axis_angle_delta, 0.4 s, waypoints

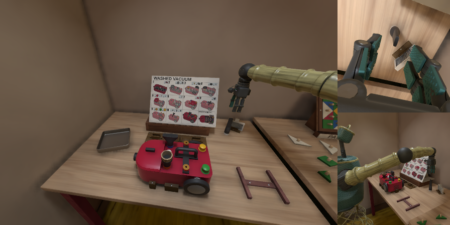R 937 -160 239, 1 0 -100, 98 20 2, 51. Base. Camera 136 29 623, 81 28 -52, 33 -94 0

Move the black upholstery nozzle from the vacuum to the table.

position: -3.4 0.7 8.8; rotation: -0.78 0.53 0.32 0.2
base: 0.0 0.0 0.0
